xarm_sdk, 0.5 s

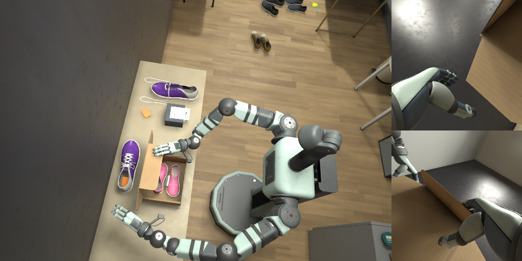R 665 -1 1138, 87 41 -27, 17 26 95, 74, tips 13 0 104, 17 87 103, 3 86 104, -11 83 102. L 768 283 1140, 70 -30 -64, -59 26 -77, 70, tips 13 2 105, 18 -80 105, 3 -80 105, -11 -81 102. Base. Camera 539 381 2364, -3 -40 -91, -99 -13 9
right.set_servo_cartesian([665.0, -0.9, 1138.0, 105.9, 8.8, 117.8])
right.set_gripper_position(782)
right.move_thumb(12.5, -0.1, 104.3)
right.move_index(17.1, 87.2, 103.2)
right.move_middle(2.9, 86.2, 103.8)
right.move_ring(-11.2, 83.4, 101.6)
left.set_servo_cartesian([767.7, 282.8, 1139.9, -129.9, 0.2, -113.5])
left.set_gripper_position(737)
left.move_thumb(12.6, 2.3, 104.6)
left.move_index(17.9, -80.3, 105.4)
left.move_middle(2.9, -80.1, 105.2)
left.move_ring(-10.9, -81.3, 102.2)
base.move(0.0, 0.0, 0.0)

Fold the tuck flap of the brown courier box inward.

right.set_servo_cartesian([662.3, 0.9, 1159.2, 107.8, 8.2, 118.1])
right.set_gripper_position(757)
right.move_thumb(12.6, -2.3, 104.3)
right.move_index(17.8, 81.0, 105.7)
right.move_middle(4.2, 82.1, 105.7)
right.move_ring(-9.8, 83.2, 101.8)
left.set_servo_cartesian([768.7, 283.0, 1139.1, -129.9, 0.0, -113.5])
left.move_thumb(12.7, 1.8, 104.6)
left.move_index(17.9, -79.6, 105.4)
left.move_middle(2.9, -79.5, 105.2)
left.move_ring(-10.9, -81.5, 102.2)
base.move(0.0, 0.1, 0.0)
